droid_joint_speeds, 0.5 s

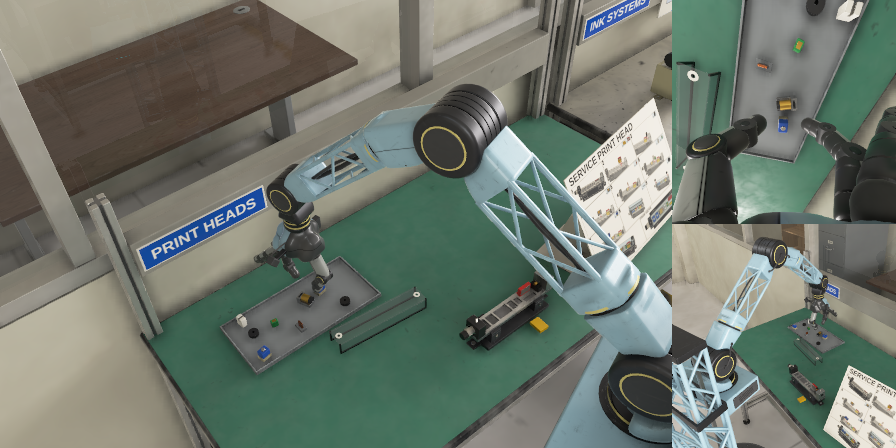R joints 2 45 2 87 -2 47 6, 823 -6 94, 2 0 -100, 100 -9 2, 46, tips 0 -36 176, 30 125 157, 0 34 178, -30 125 156. Torso joints 479. Base. Camera 52 789 1279, 47 -56 -68, -81 -57 -8

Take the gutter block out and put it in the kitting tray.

[0.02, 0.08, 0.04, -0.03, -0.05, -0.04, -0.16, 0.69, 0.000, 0.000, 0.000, 0.000, 0.000, 0.000, 0.000, 0.000, 0.000, 0.000, 0.000, 0.000, 0.000, 0.000, 0.000, 0.000]
